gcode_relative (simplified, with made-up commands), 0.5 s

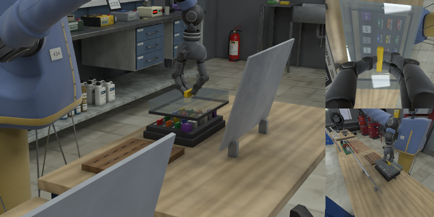R 635 32 159, -1 1 -100, -97 26 1, 10, tips 0 -16 176, 15 16 178, -15 16 178. Base. Camera 1024 -1823 624, -25 93 -27, 97 26 1

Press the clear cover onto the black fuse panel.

G91 G1 X-7.1 Y-17.1 Z-29.3 A0.0 B0.0 C0.0 S0.0
